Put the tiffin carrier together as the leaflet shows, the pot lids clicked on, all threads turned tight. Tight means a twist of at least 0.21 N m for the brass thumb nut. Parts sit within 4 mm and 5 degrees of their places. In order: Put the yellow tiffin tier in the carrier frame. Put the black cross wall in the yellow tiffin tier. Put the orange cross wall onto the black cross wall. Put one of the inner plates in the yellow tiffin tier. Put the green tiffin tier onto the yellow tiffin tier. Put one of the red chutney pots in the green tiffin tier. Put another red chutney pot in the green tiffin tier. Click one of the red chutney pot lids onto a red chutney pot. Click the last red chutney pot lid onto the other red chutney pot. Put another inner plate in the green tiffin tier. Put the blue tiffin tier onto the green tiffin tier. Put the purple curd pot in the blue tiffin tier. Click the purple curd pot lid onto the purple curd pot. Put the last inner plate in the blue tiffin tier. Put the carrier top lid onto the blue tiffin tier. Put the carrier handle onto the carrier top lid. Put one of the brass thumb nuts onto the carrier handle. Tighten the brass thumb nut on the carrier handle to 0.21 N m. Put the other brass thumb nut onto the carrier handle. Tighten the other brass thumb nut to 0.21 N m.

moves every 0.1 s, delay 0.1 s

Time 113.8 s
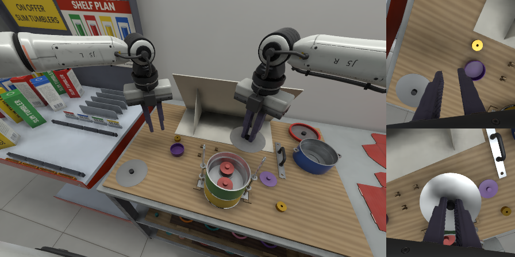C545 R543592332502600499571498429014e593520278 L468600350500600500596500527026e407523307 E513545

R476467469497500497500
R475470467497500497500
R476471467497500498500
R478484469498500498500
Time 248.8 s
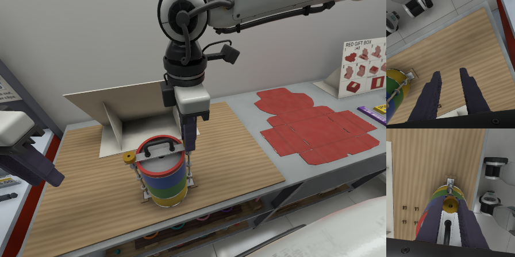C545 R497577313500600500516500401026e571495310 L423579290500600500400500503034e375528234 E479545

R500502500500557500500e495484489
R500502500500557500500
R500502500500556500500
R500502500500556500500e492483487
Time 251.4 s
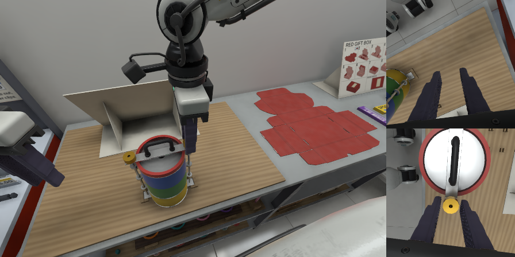C545 R498577313500600500475500597034e564477296 L423579290500600500400500503034e375528234 E479545

R500500501500447500500
R500500501500446500500
R500500500500446500500
R500500500500445500500
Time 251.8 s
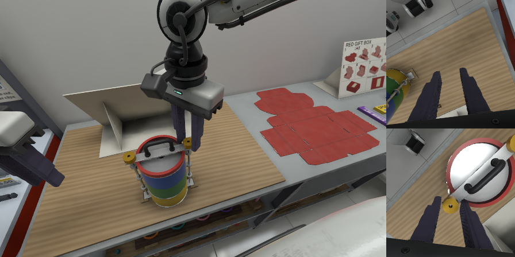C545 R497577313500600500414500551034e567484303 L423579290500600500400500503034e375528234 E479545

R500500500500445500500
R500500500500446500500
R499500500500446500500e503513508
R499501500500445500500
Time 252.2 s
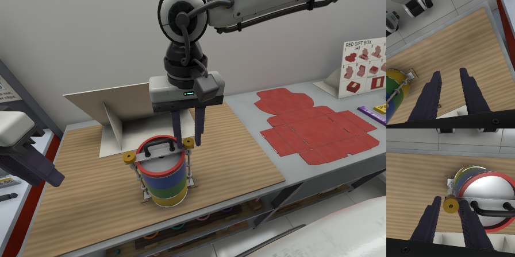C545 R497577313500600500404500471034e570492308 L423579290500600500400500503034e375528234 E479545

R500500500500445500500
R500500500500445500500e503512508
R500500500500445500500
R500500499500445500500
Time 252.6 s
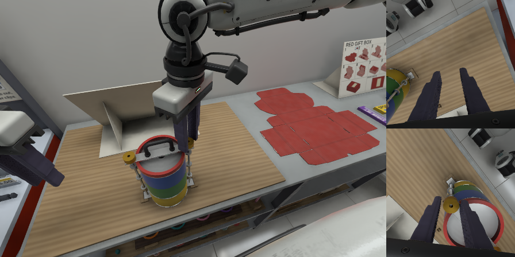C545 R497577313500600500457500410034e571497312 L423579290500600500400500503034e375528234 E479545

R500501500499446500500e502511505
R500501500500446500500
R500500500500445500500
R500500500500445500500
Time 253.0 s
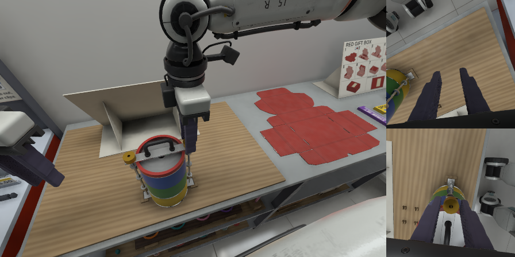C545 R497577313500600500537500407034e572502314 L423579290500600500400500503034e375528234 E479545

R500500500500445500500e500510504
R500500500500445500500
R500500500500445499500
R500500500500446499500e499509504
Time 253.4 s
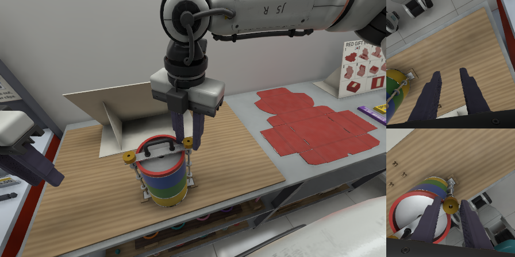C545 R497576313500600500593500464034e573507317 L423579290500600500400500503034e375528234 E479545

R500500500500446500500
R500500500500445500500
R500500500500445500500e499508503
R500500500500445500500
